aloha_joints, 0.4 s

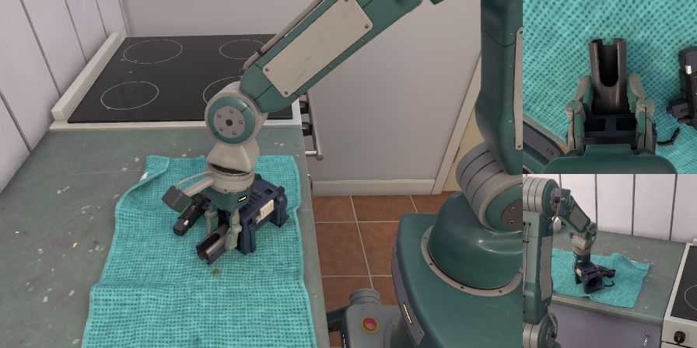R joints -3 11 121 19 39 117, 451 63 46, 17 21 -96, 78 -62 0, 29. Camera 358 453 507, 5 -76 -65, -100 -5 -3
[-0.052, 0.191, 2.118, 0.331, 0.673, 2.047, 0.42]

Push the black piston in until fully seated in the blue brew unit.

[-0.060, 0.201, 2.114, 0.295, 0.676, 2.080, 0.66]
